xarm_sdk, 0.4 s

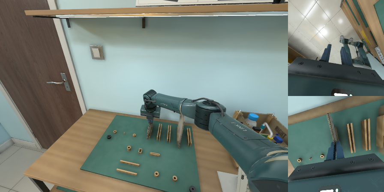R 639 -317 92, 17 -12 -98, -60 -80 -1, 5. L 308 350 376, 0 0 -100, 0 -100 0, 31. Base. Head -24 30. Camera 112 -37 620, 79 -35 -50, -41 -91 0
right.set_servo_cartesian([638.8, -317.1, 91.7, -179.6, -11.9, -37.2])
right.set_gripper_position(36)
left.set_servo_cartesian([307.9, 349.9, 376.5, -179.7, 0.0, 0.0])
left.set_gripper_position(237)
base.move(0.0, 0.0, 0.0)
head.move(-24.0, 30.0)

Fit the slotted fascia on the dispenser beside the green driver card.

right.set_servo_cartesian([625.6, -328.8, 185.5, -179.8, -11.6, -39.8])
right.set_gripper_position(41)
left.set_servo_cartesian([307.8, 350.1, 376.1, -179.7, 0.0, 0.0])
base.move(-0.1, -0.1, 0.0)
head.move(-23.9, 30.2)
